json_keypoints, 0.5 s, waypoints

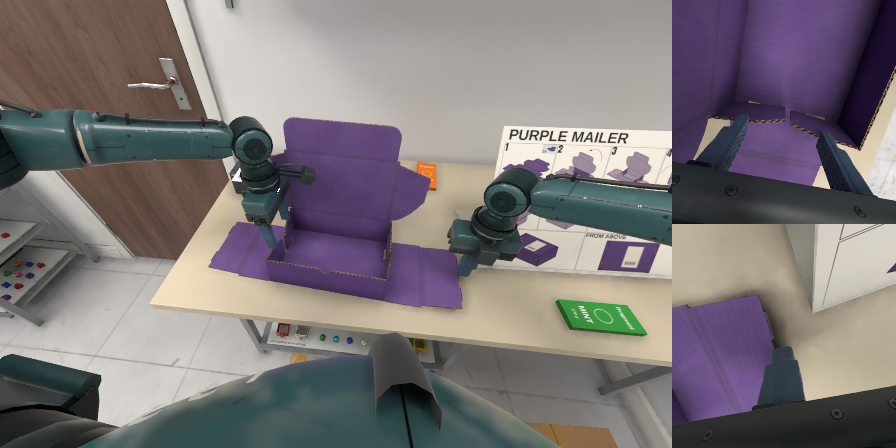R 473 -192 33, 0 0 -100, -1 -100 0, 0. L 472 211 81, 2 -7 -100, -100 1 -2, 74. Base. Head 11 46. Camera 107 15 503, 68 13 -72, 19 -98 0
{"right": {"points": [473.1, -192.5, 153.0, 472.9, -182.3, 33.0, 472.6, -202.3, 33.0]}, "left": {"points": [469.9, 218.9, 200.8, 425.1, 210.9, 80.2, 518.8, 210.2, 81.9]}, "base": [0.0, 0.0, 0.000], "head": [0.187, 0.803]}

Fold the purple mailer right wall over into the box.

{"right": {"points": [473.7, -197.0, 134.4, 474.5, -180.6, 15.1, 474.2, -200.9, 14.0]}, "left": {"points": [469.9, 219.3, 190.6, 423.5, 212.0, 70.6, 517.5, 211.1, 71.1]}, "base": [0.1, 0.0, 0.000], "head": [0.186, 0.800]}
